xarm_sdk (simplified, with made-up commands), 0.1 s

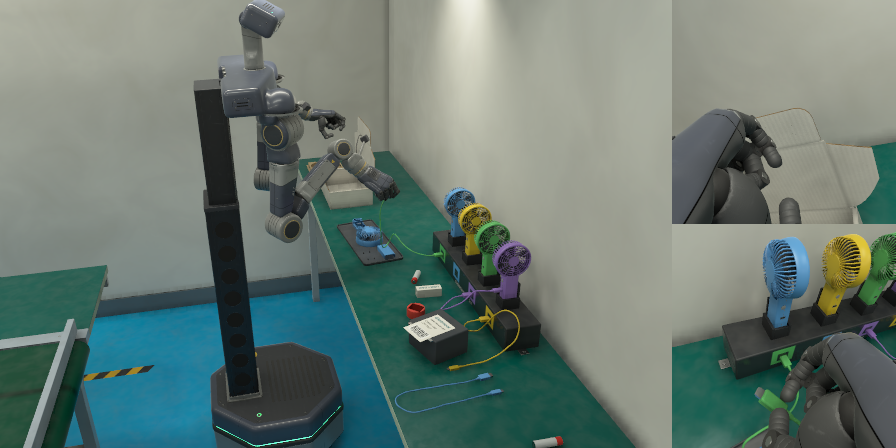R 425 -110 219, 31 32 -90, 71 -70 0, 2, tips 20 35 107, 19 58 108, 6 45 62, -10 43 56, -22 42 51. L 351 349 305, 44 -16 -88, -87 -34 -36, 17, tips 17 -25 106, 17 -70 108, 6 -44 74, -10 -41 66, -21 -39 60. Base. Camera -95 -1991 1051, 16 89 -43, 98 -20 -4
right.set_servo_cartesian([424.7, -109.7, 218.7, -179.7, -26.2, 45.3])
right.set_gripper_position(15)
right.move_thumb(20.0, 34.8, 106.6)
right.move_index(18.7, 57.7, 107.8)
right.move_middle(6.2, 45.1, 62.4)
right.move_ring(-10.0, 43.1, 55.6)
right.move_little(-22.0, 42.1, 50.8)
left.set_servo_cartesian([351.2, 349.5, 304.6, -157.7, -17.0, -75.1])
left.set_gripper_position(151)
left.move_thumb(16.6, -24.5, 106.3)
left.move_index(16.9, -69.5, 107.5)
left.move_middle(6.5, -43.5, 74.3)
left.move_ring(-9.7, -40.5, 66.5)
left.move_little(-21.1, -38.9, 59.8)
base.move(0.0, 0.0, 0.0)

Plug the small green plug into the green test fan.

right.set_servo_cartesian([423.3, -115.6, 219.4, -179.5, -27.4, 44.5])
right.set_gripper_position(0)
right.move_thumb(20.4, 41.5, 103.1)
right.move_index(19.3, 52.6, 104.5)
right.move_middle(6.3, 45.2, 62.4)
right.move_ring(-10.1, 43.4, 55.4)
right.move_little(-21.6, 42.1, 50.7)
left.set_servo_cartesian([350.9, 349.6, 304.6, -157.7, -17.0, -75.1])
left.set_gripper_position(149)
left.move_thumb(16.8, -24.6, 106.3)
left.move_index(16.8, -69.8, 108.0)
left.move_middle(6.5, -43.8, 74.2)
left.move_ring(-9.8, -40.2, 65.8)
left.move_little(-21.3, -39.3, 59.5)
base.move(0.0, -0.2, 0.0)
